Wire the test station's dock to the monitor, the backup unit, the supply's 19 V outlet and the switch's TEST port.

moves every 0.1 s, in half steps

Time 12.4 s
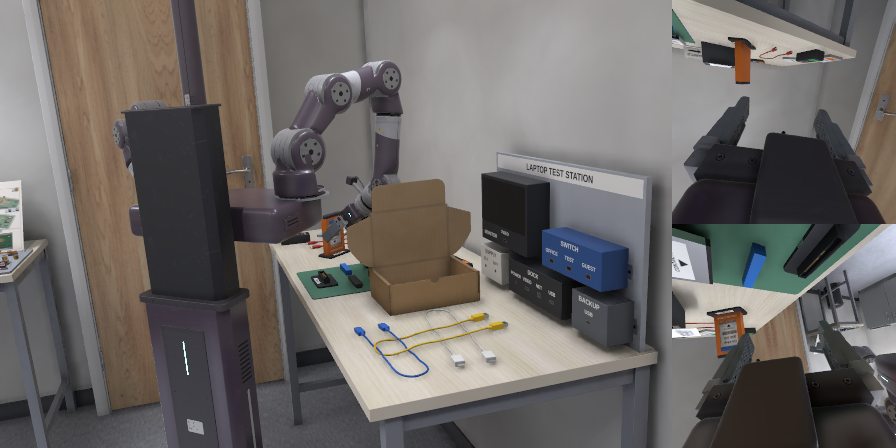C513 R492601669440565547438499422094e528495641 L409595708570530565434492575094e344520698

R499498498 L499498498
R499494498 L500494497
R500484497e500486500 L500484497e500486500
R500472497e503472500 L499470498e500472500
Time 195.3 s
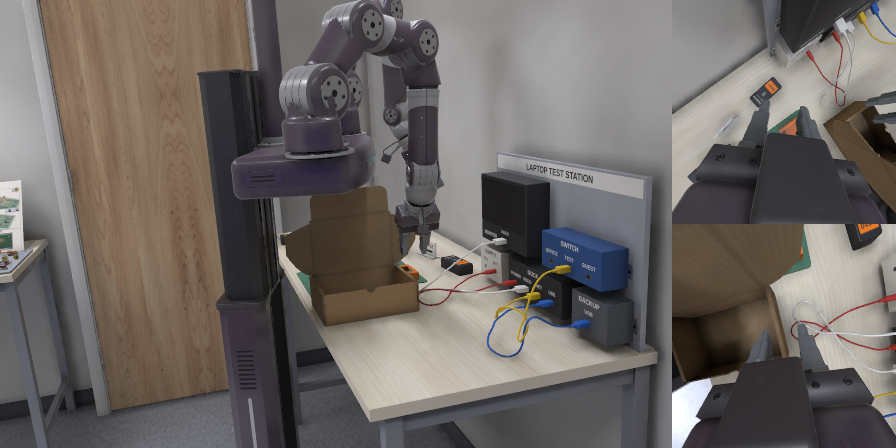C513 R540599604492589545598500518039e540480575 L565571659540588476450500414040e533452664

R478542534492490499497
R482546529493492498500
R486548521496494498500
R490544510
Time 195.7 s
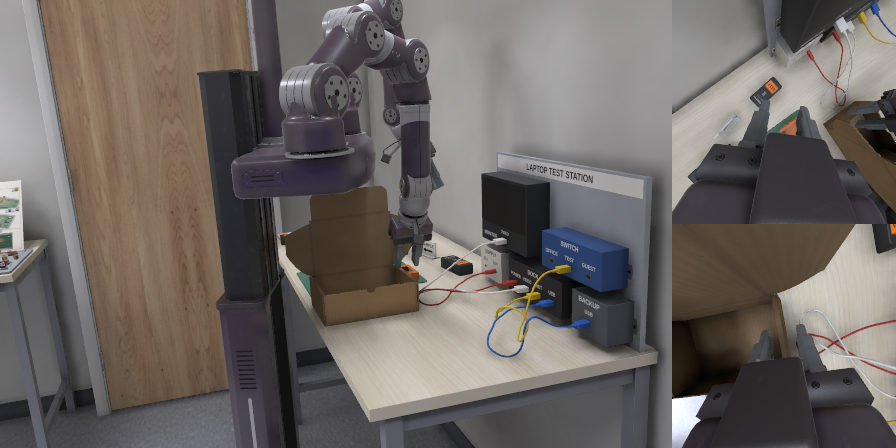C513 R535610612490591540597500524036e537489582 L565571659541588476450500414040e533452664

R497538502
R499530498500500500500
R499524498
R499512498
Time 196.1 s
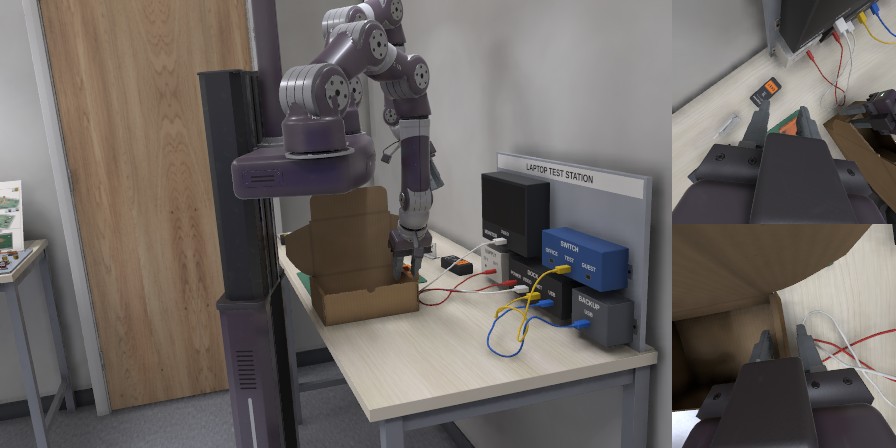C513 R535618612489591539597500525036e537496584 L565571659540588476450500414040e533452664

hold
hold
R499498498500500500497
hold
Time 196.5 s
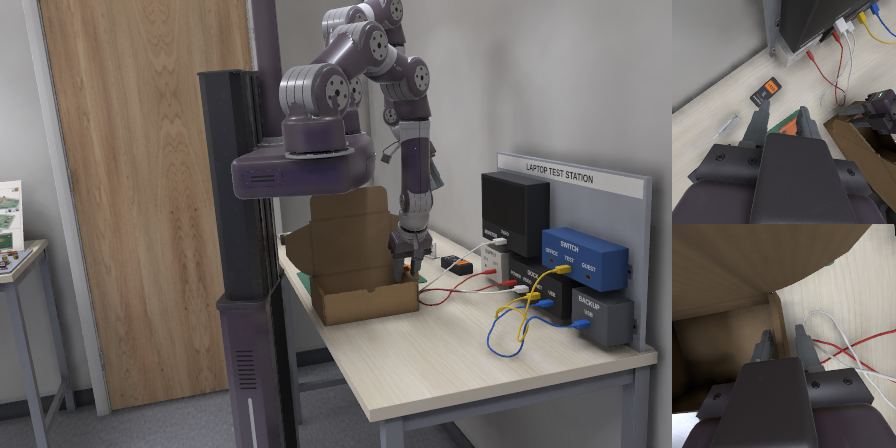C513 R535618612489591539597500525033e537496584 L565571659541588476450500414040e533452664

R499500498500500500497
hold
R498498497500500500497
hold
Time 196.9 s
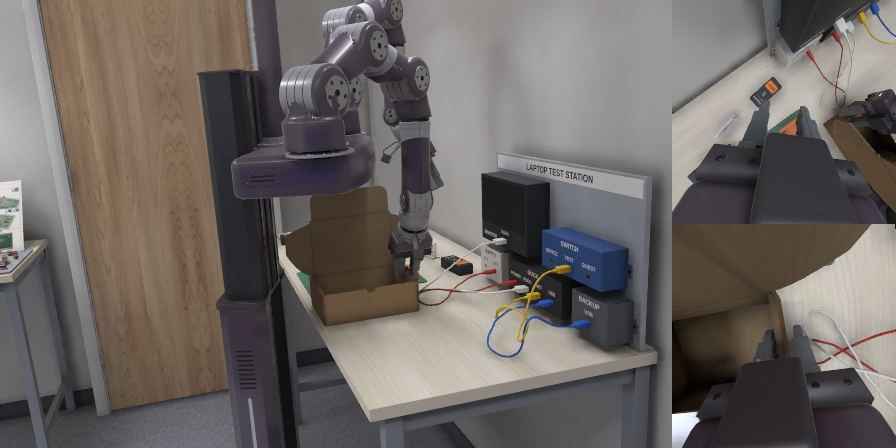C513 R535618612489591539597501525027e537497584 L565571659541588476450500414040e533452664

R499498498502500499497
hold
R499498498500500500497
hold
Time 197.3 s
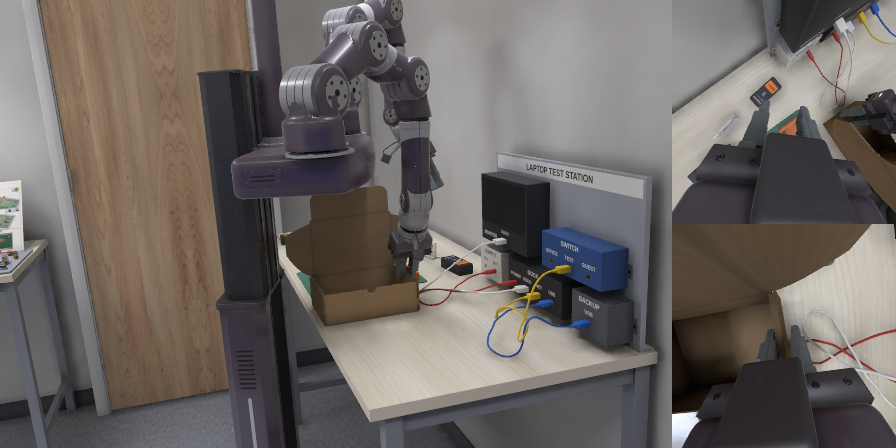C513 R535618612489591540597500525021e537496583 L565571659541588476450500414040e533452664

R499500498500500500497
hold
R499498498500500500497
hold
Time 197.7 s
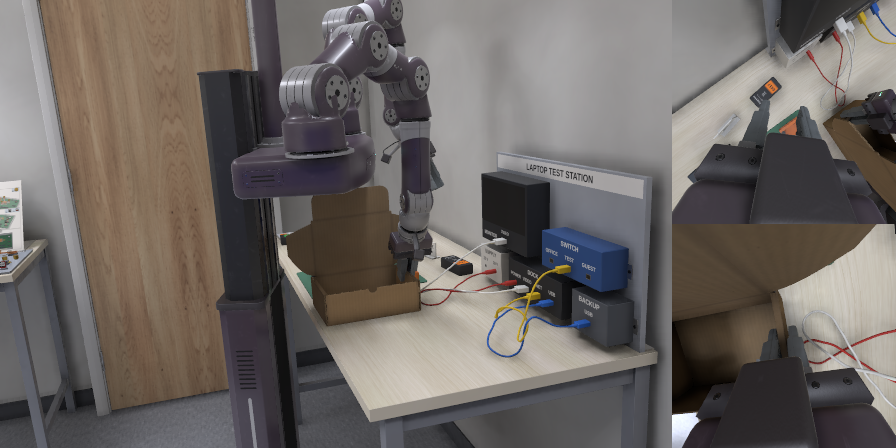C513 R535618612489591539597500525015e537497583 L565571659541588476450500414040e533452664

R499498498500500500497
hold
R497500500500500500497
hold
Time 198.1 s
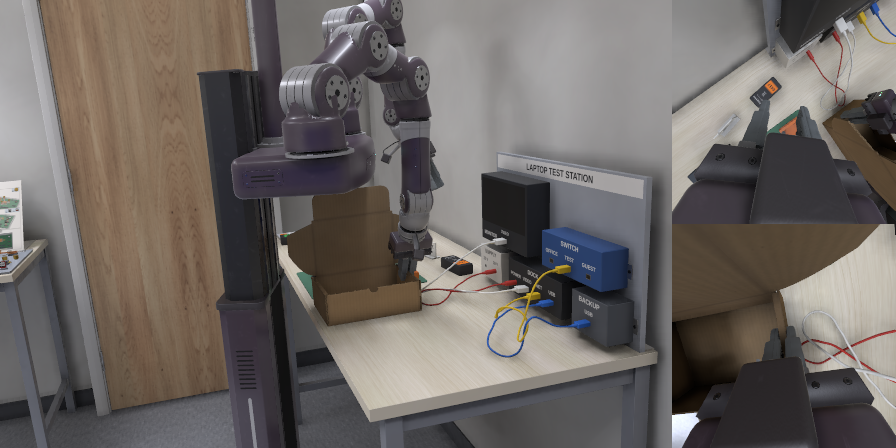C513 R535618612489591539597500525010e537496584 L565571659541588476450500414040e533452664

hold
hold
R507500500
R516500501
R524500505
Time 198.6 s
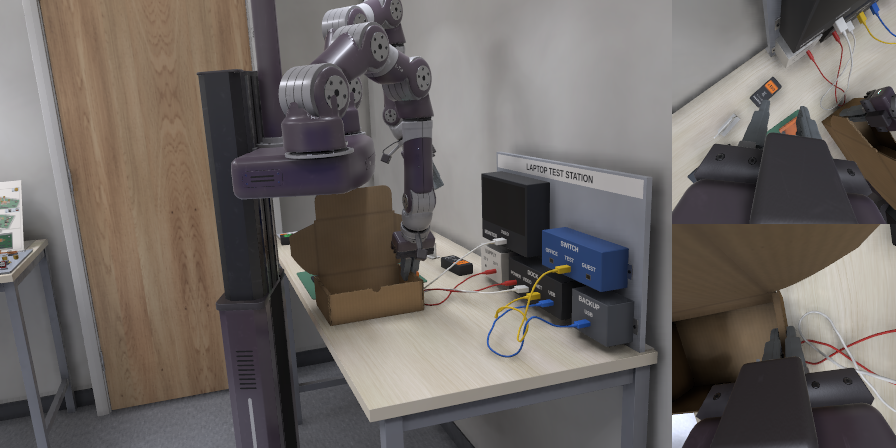C513 R537618613489591539597500525010e538497583 L565571659541588476450500414040e533452664

R530500507
R536500508
R544500509
R548500511
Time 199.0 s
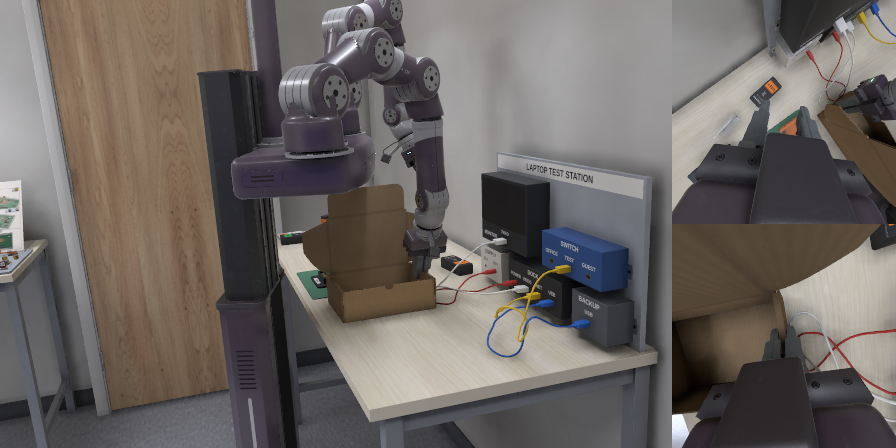C513 R546618615489591539597501525009e543497582 L565571659541588476450500414040e533452664

R550500510
R548500511
R548500511
R546500511
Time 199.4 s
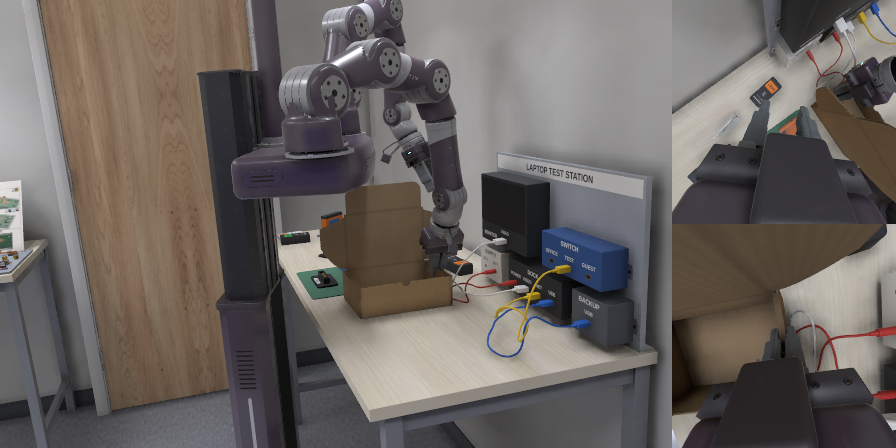C513 R556618617489591539597501525009e548499581 L565571659541588476450500414040e533452664

R543500510
R537500509
R533500508
R529500506
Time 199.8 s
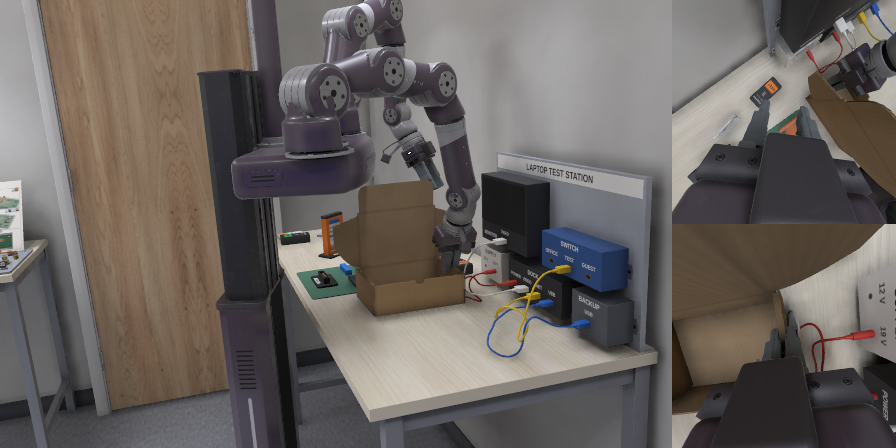C513 R563618619489591539597501525009e551500580 L565571659541588476450500414040e533452664

R524500505
R518500504
R512500503
hold
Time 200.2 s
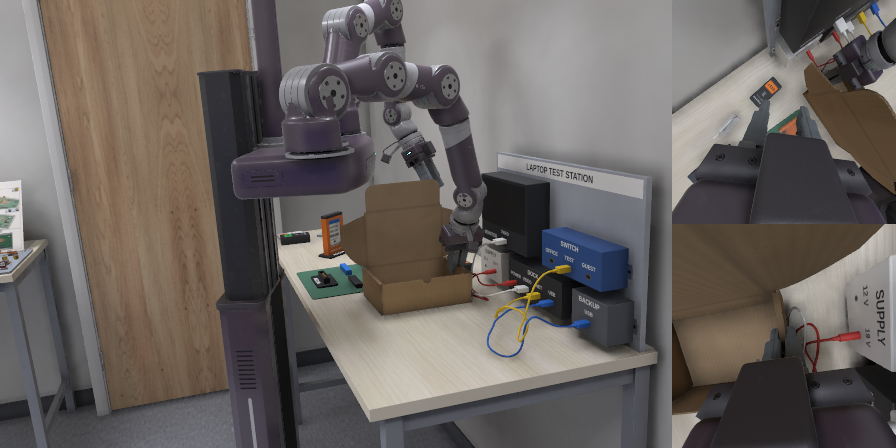C513 R568618620489591539597500525009e552502579 L565571659541588476450500414040e533452664

hold
hold
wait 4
R497500500502500499520
hold
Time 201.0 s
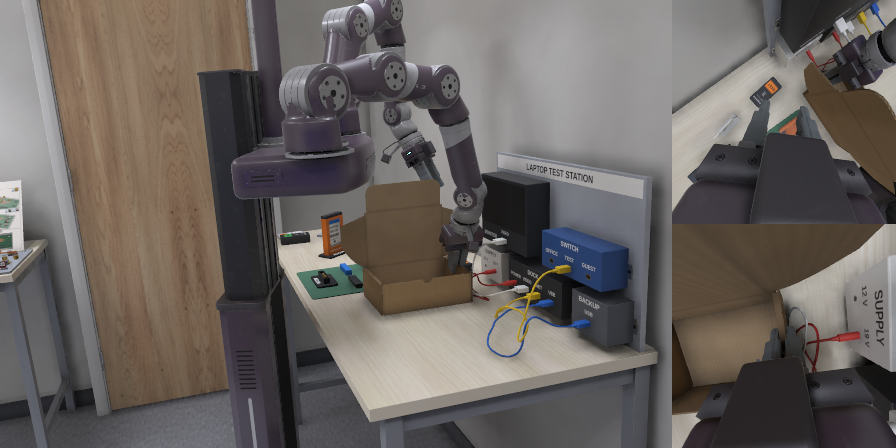C513 R568618620490591539597500525011e552502579 L565571659541588476450500414040e533452664

hold
hold
hold
hold
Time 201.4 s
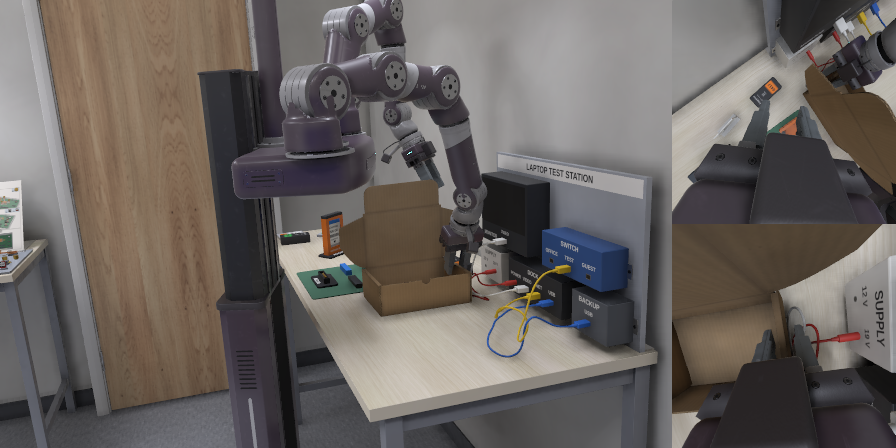C513 R568618621490591540597500525029e552502579 L565571659540588476450500414040e533452664

R498486497
R498468497
R498446497500500500503
R492430493
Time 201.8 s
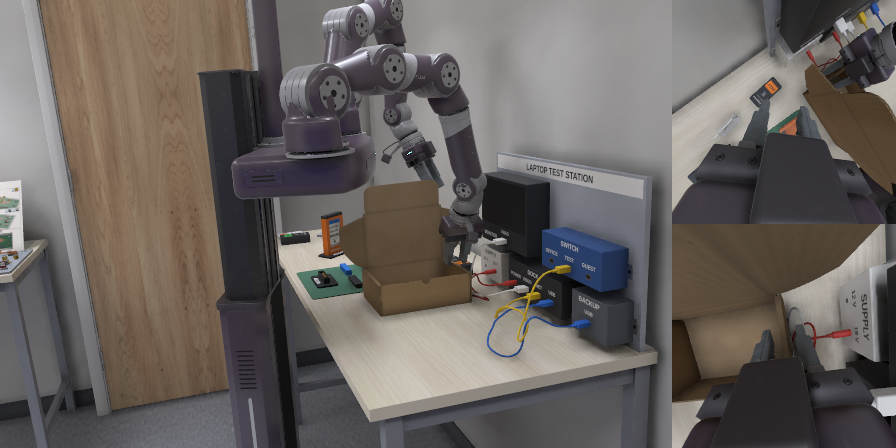C513 R568610620490591540597500525032e552496579 L565571659540588476450499414040e533452664

R488416484500500500504
R484408475
R487408462500510500506
R493420445501528502500
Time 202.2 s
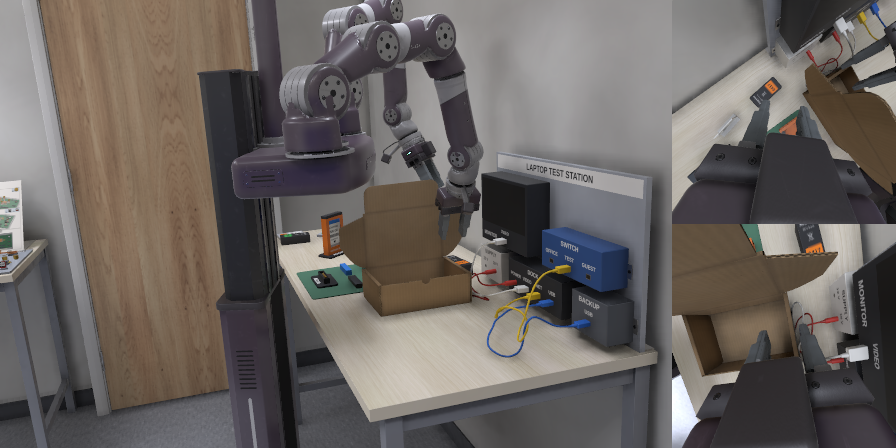C513 R566591614493591541598499519043e550477575 L565571659540588476449499414040e533452664

R502442436501542502503
R511464434501550502500
R515480436503554500503
R516484435503554500500
